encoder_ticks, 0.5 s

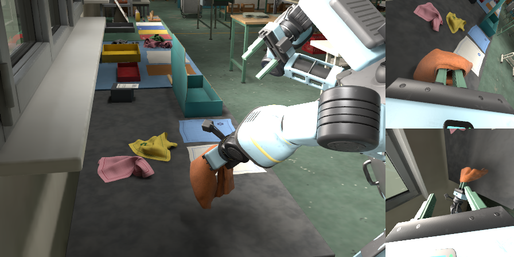R joints 123 36 -45 125 78 -100 144, 456 -110 431, 67 37 -64, -57 -30 -77, 70. L joints 149 28 -134 106 -31 4 164, 563 16 193, 36 -73 -58, -73 -60 31, 14. Torso joints 396. Base. Camera 553 1015 710, 6 -92 -40, -100 -7 2
3452,2459,1532,3468,2935,907,3691,70,3744,2364,522,3259,1698,2095,3914,14,396,0,0,2048

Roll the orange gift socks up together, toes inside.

3454,2458,1532,3467,2935,906,3691,70,3746,2360,504,3262,1991,2081,3847,14,396,0,0,2048
